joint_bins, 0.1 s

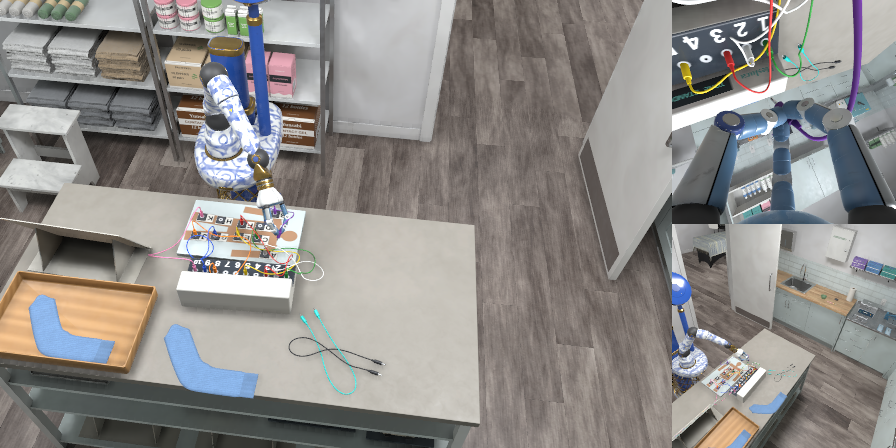R joints -17 22 20 106 -69 12 39, 587 327 207, 66 34 -66, 28 71 65, 0, tips 0 -5 142, 10 1 144, -9 2 144. Torso joints 526. Base. Camera 1869 645 1796, -64 -6 -76, -11 99 1

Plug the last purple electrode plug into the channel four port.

124 130 120 125 131 132 148 34 128 128 128 128 128 128 128 128 128 128 128 128 128
